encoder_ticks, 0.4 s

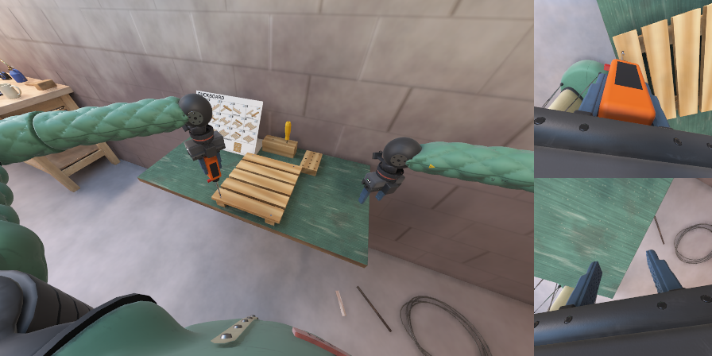R joints 97 62 -110 126 -96 77 -139, 604 -285 127, 0 0 -100, 39 -92 0, 61. L joints 84 67 -83 132 88 -92 112, 564 292 220, 0 1 -100, 74 -67 0, 42. Torso joints 685. Base. Head 11 45. Camera 137 14 647, 69 13 -71, 18 -98 0
3150,2756,795,3484,955,2918,468,61,3001,2815,1098,3554,3050,999,3327,42,685,0,0,2048,2168,2563

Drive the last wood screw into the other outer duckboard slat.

3152,2756,796,3483,957,2920,467,61,2990,2817,1093,3554,3040,1013,3322,32,684,0,0,2048,2167,2563
